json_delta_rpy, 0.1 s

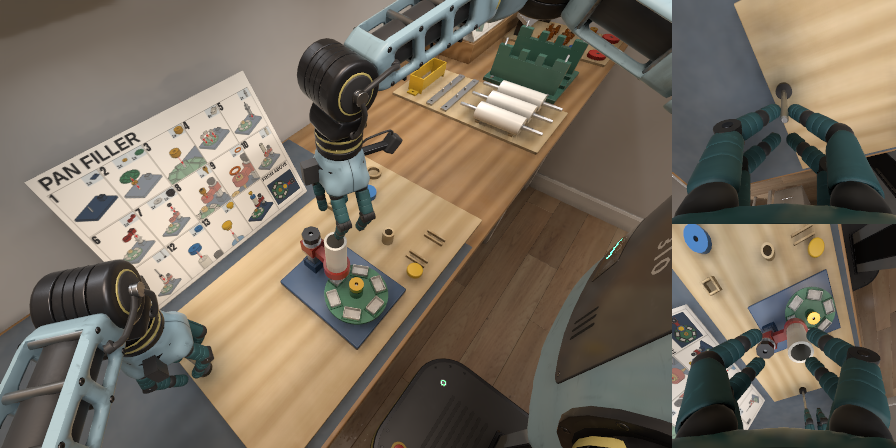R 432 17 200, 0 1 -100, -92 40 0, 45, tips 18 -30 131, 19 31 131, -19 33 131, -19 -30 131. L 471 322 103, -1 0 -100, -34 -94 0, 6, tips 19 11 131, 19 -11 132, -19 -11 131, -19 11 131. Base. Camera 204 262 608, 43 -43 -79, -74 -67 -3

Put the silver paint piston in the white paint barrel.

{"right": {"position": {"x": 10.1, "y": -21.2, "z": -2.6}, "rotation": {"roll": 0.0, "pitch": -0.1, "yaw": 8.4}, "grip": 0.41}, "left": {"grip": 0.00, "index": {"index_x": 0.0, "index_y": -1.1, "index_z": 0.2}, "middle": {"middle_x": 0.0, "middle_y": 1.8, "middle_z": 0.0}, "ring": {"ring_x": 0.0, "ring_y": -1.8, "ring_z": 0.0}}}
